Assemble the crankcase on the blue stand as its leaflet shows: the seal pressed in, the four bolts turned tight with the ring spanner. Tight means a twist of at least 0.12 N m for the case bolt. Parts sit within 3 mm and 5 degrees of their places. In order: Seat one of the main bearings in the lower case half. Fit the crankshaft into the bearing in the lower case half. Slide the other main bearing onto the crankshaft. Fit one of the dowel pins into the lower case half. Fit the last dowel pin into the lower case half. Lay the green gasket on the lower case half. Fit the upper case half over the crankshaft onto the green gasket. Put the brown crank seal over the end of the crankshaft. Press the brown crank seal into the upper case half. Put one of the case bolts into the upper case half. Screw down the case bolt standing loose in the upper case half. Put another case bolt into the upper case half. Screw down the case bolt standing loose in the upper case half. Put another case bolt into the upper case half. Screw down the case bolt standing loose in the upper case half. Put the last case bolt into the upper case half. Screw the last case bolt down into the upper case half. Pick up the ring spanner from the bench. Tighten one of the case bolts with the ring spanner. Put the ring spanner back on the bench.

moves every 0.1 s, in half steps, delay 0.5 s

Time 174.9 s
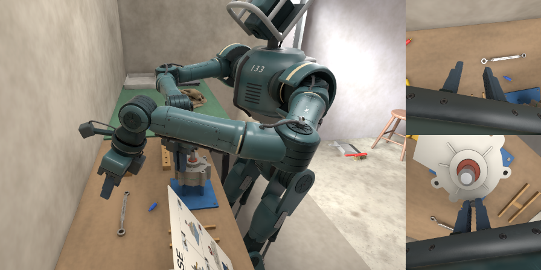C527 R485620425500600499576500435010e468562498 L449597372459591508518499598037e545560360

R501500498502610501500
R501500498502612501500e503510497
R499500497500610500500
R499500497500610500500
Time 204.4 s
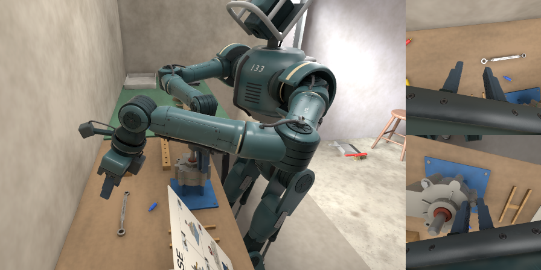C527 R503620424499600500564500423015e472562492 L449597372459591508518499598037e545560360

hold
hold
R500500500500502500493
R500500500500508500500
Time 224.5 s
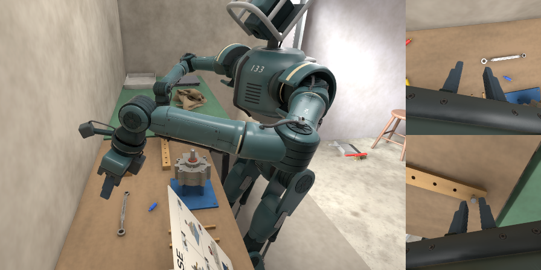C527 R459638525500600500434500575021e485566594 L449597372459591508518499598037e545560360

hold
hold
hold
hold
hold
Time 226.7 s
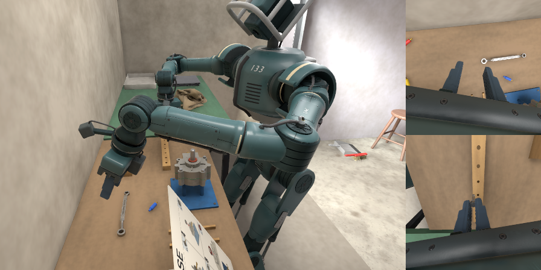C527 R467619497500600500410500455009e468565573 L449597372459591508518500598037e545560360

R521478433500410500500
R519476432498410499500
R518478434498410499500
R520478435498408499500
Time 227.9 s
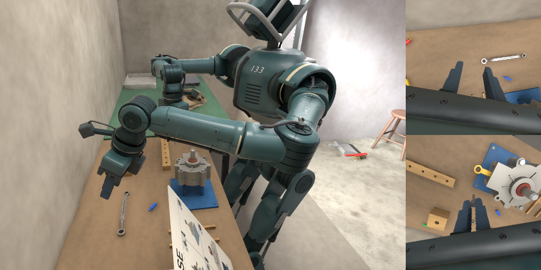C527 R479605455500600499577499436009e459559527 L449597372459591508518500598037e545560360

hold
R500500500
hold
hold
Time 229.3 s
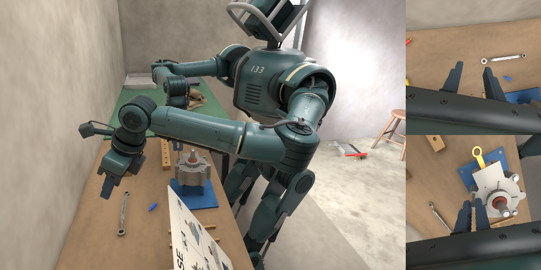C527 R482611442500600500600500495009e462562514 L449597372459591508518499598037e545560360

R501530498499500502508
R500530500
R500522500500508500500
R500514500500546500500
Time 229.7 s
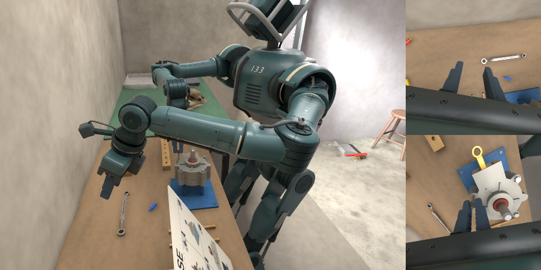C527 R482613442500600500600500495009e462562514 L449597372459591508518499598037e545560360

R498506499502586501500
R498502499500606500500
R498502499500610500500
R498502499500612500500
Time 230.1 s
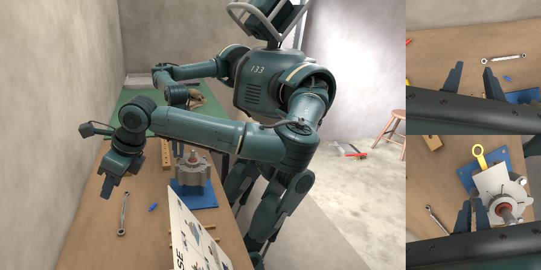C527 R483618441500600500600500495009e462564514 L449597372459591508518499598037e545560360

R498502499500612500500
R498502499500610500500
R500502500502610501500
R500502500502612501500
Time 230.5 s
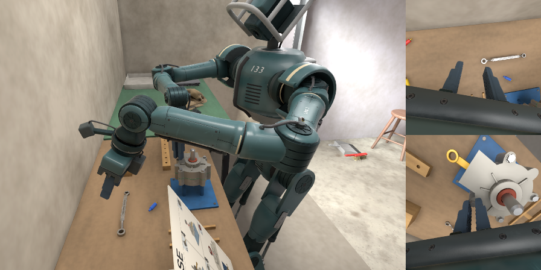C527 R483619441500600500579500439010e462566514 L449597372459591508518499598037e545560360

R499502497500612500500
R499502497500612500500
R499502497500612500500
R499502497500612500500
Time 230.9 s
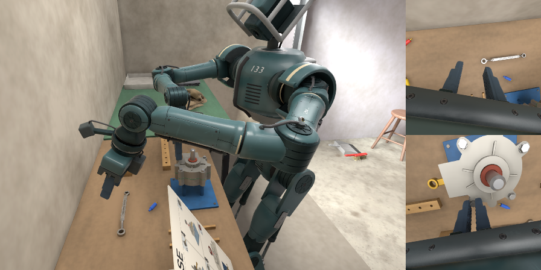C527 R483619442500600500511500401009e462567514 L449597372459591508518499598037e545560360

R499502497499612502500
R499502497499612502500
R499502497500612500500e505520498
R497502497500610500500
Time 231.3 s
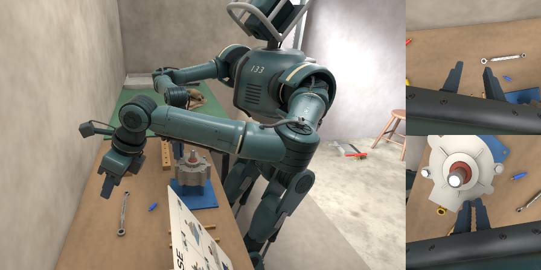C527 R483619442500600501436501423010e462569514 L449597372459591508518500598037e545560360

R497502497502610501500
R497502497501612503500
R497502497499612502500e500502500
R497502497499612502500e497492501
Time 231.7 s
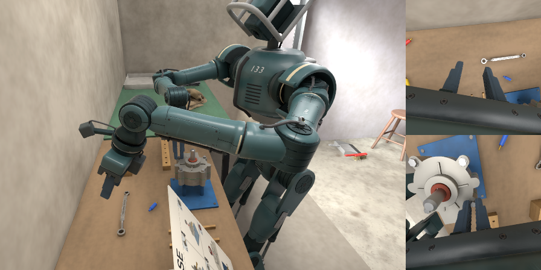C527 R483619442500600500400500493010e463571514 L449597372459591508518499598037e545560360

R496502499499612502500
R496502499500612500500
R496502499500612500500
R496502499502612501500e498490499
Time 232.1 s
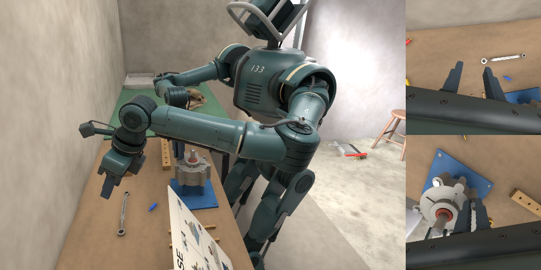C527 R483619442500600501425500567010e464574513 L449597372459591508518499598037e545560360

R496502499502612501500
R496502499502612501500
R496502499502604501510
R496502499501566503506
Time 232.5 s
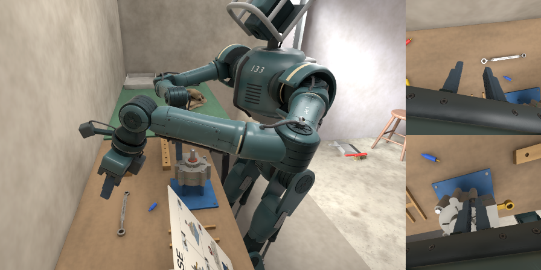C527 R483619442501600500496500600010e463575514 L449597372459591508518499598037e545560360

R496502500499518502500
R500500500500460500500
R500500500500416500500
R500500500498394499500
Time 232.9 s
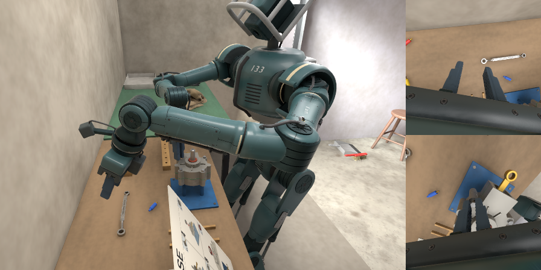C527 R483619441501600500569500572010e464575514 L449597372459591508518499598037e545560360

R500500500498390499500
R500498500500388500500
R500500500500388500500
R500500500498390499500
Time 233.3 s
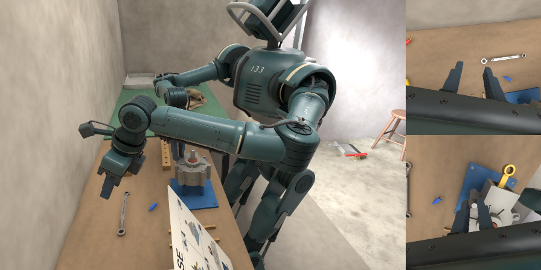C527 R483619441500600500568500573016e464575513 L449597372459591508518499598037e545560360

R500500500498390499500
R500500500500388500500
R500500500500388500500
R500500500498390499500
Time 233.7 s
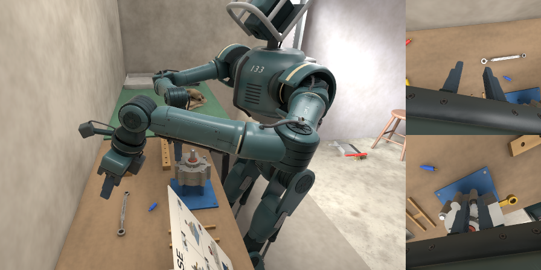C527 R483619441500600500495500600016e463572514 L449597372459591508518499598037e545560360

R500500500498390499500
R500500500498390499500
R500498500500390500500
R500500500500388500500
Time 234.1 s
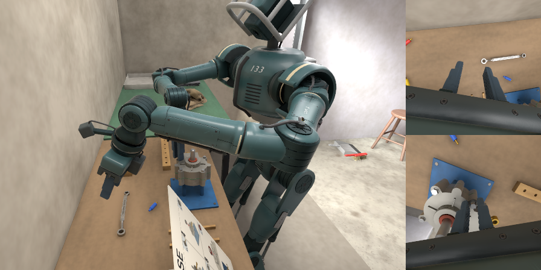C527 R483619441500600500424500565016e462569514 L449597372459591508518499598037e545560360

R500500500500388500500
R500500500498390499500
R501500498498390499500
R500500500498390499500
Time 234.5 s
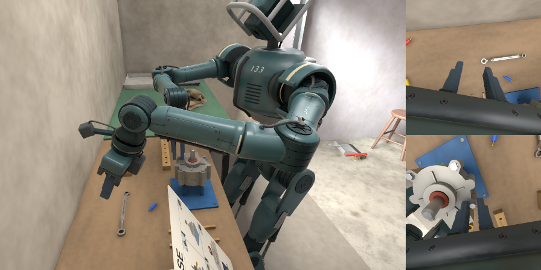C527 R483619441500600500400500491016e462567514 L449597372459591508518499598037e545560360

R500500500500388500500
R500500500500388500500
R500500500500390500500
R500500500498390499500
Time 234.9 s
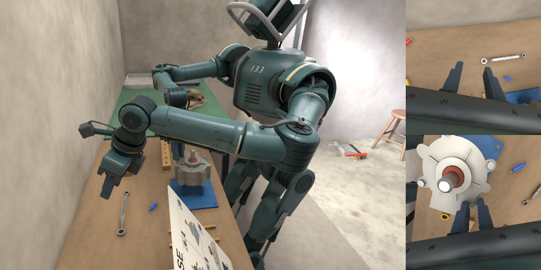C527 R483619441500600500437500422016e462566514 L449597372459591508518499598037e545560360

R500500500498390499500
R500500500500390500500
R500500500500396500500
R500500500500432500500
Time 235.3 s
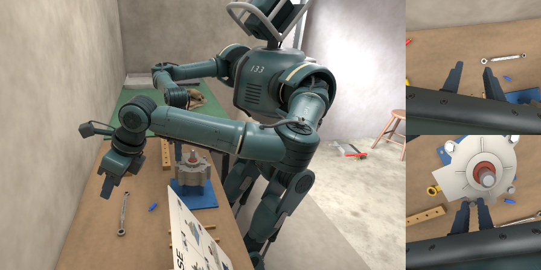C527 R483619441500600500513500401016e462564514 L449597372459591508518499598037e545560360

hold
hold
hold
R500500500500502500493
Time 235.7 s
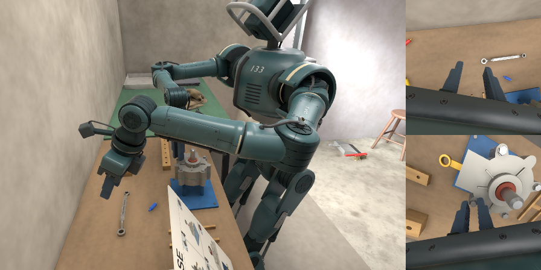C527 R483619441500600500580500440016e462563514 L449597372459591508518499598037e545560360

R500500500500508500500
R500500500500546500500
R500500500500586500500
R500500500502606501500
R500500500502610501500
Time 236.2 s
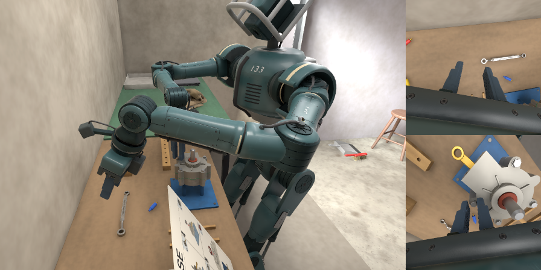C527 R483619441500600500590500457016e462563514 L449597372459591508518499598037e545560360

R500500500500610500500
R500500500500610500500
R501500498500610500500
R501500498500612500500
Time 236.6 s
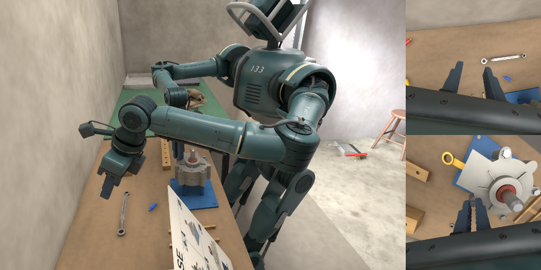C527 R483619441500600500572500431010e462563514 L449597372459591508518499598037e545560360

R501500498500612500500
R501500498500610500500
R500500496500610500500
R500500496500612500500
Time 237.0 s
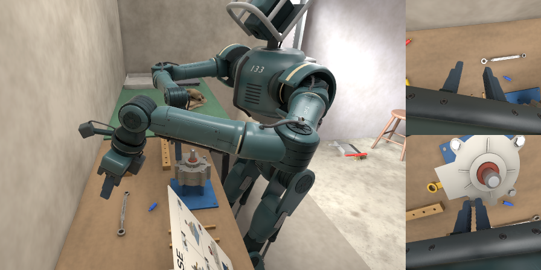C527 R482619442500600500501500400009e462564514 L449597372459591508518499598037e545560360

R500500496499612502500
R500500496499610502500
R498500495499610502500
R498500495500610500500
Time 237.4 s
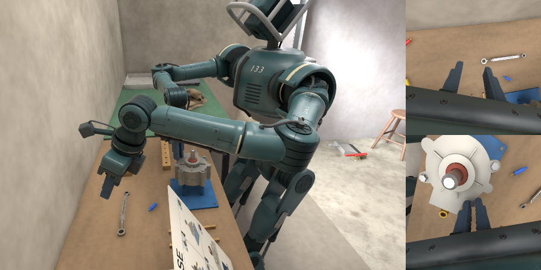C527 R483619442500600500429501430009e462565514 L449597372459591508518499598037e545560360

R498500495500612500500e503516497
R497502497499612502500
R495502496499612502500
R495500496499610502500
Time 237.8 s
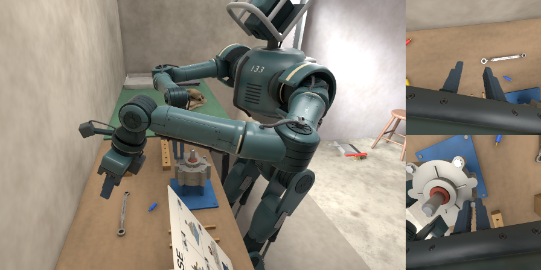C527 R483619442500600501400500503010e462566514 L449597372459591508518500598037e545560360

R495500496501612503500
R494502498501612503500
R496502499499612502500
R496502499499610502500
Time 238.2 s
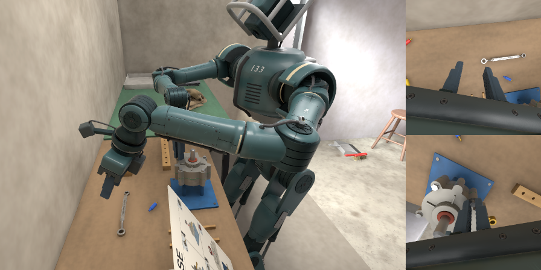C527 R483619442501600500433500574010e462569514 L449597372459591508518499598037e545560360

R496502499500612500500
R496502499502604501506
R496502500502566501500
R497500501499516502500
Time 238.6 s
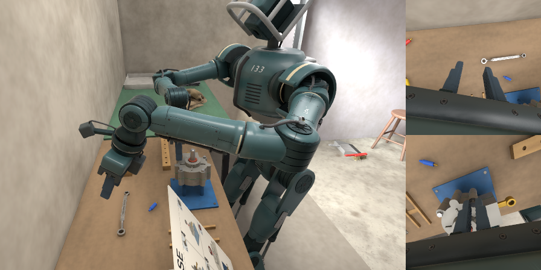C527 R483619442500600501507499600010e463571513 L449597372459591508518499598037e545560360

R498500499497458501500
R500500500500414500500
R500500500500394500500
R500500500500390500500
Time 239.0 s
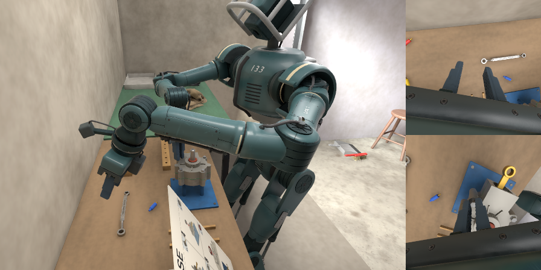C527 R483619441500600500575500566012e463574513 L449597372459591508518499598037e545560360

R500500500498388499500
R500498500498388499500
R500500500500390500500
R500500500500390500500
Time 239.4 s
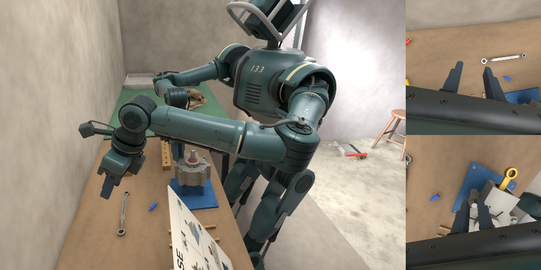C527 R483619441500600500561500580016e463573514 L449597372459591508518499598037e545560360

R500500500500390500500
R500500500498390499500
R500500500498388499500
R500500500498388499500
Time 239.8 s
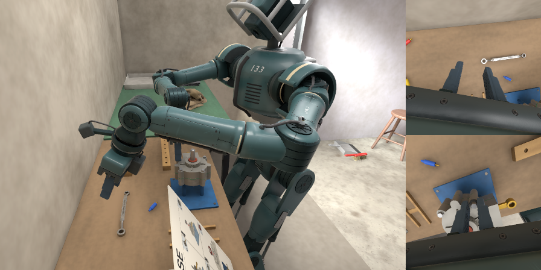C527 R482619441500600500485500599016e463570514 L449597372459591508518499598037e545560360

R500500500500388500500
R500500500500390500500
R500500500500390500500
R500500500498390499500
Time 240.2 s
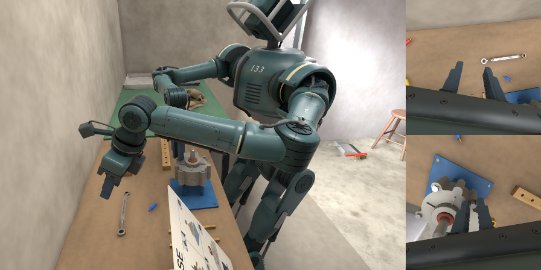C527 R483619441500600500418500558016e462568514 L449597372459591508518499598037e545560360

R501500498498390499500
R500500500500390500500
R500500500500388500500
R500500500498388499500
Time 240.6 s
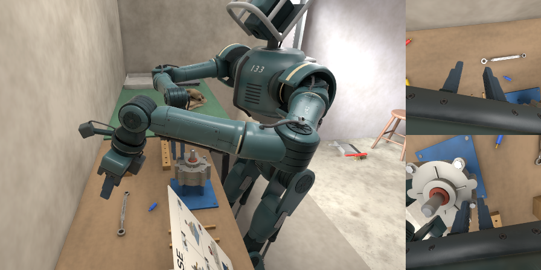C527 R482619442500600500402500481016e462566514 L449597372459591508518499598037e545560360

R500500500498390499500
R500500500500390500500
R500500500500390500500
R500500500500388500500
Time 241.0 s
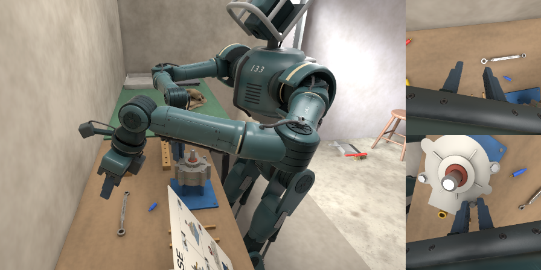C527 R483619441500600500445500416016e462565514 L449597372459591508518499598037e545560360

R500500500500390500500
R500500500500396500500
R500500500500434500500
hold
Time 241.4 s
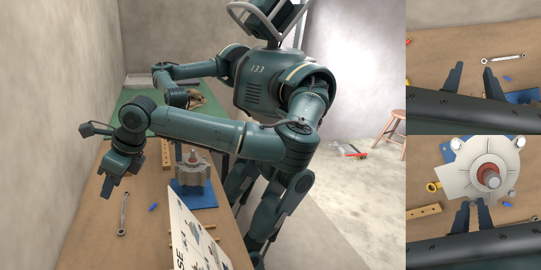C527 R483619441500600500523500403016e462563514 L449597372459591508518499598037e545560360

R500500500500496500500
hold
hold
R500500500500502500493
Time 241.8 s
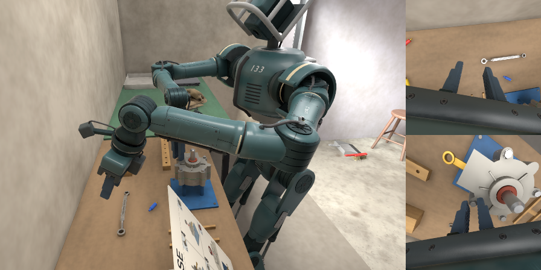C527 R483619441500600500585500447016e462562514 L449597372459591508518499598037e545560360

R500500500500510500500
R500500500500546500500
R500500500500586500500
R500500500500606500500
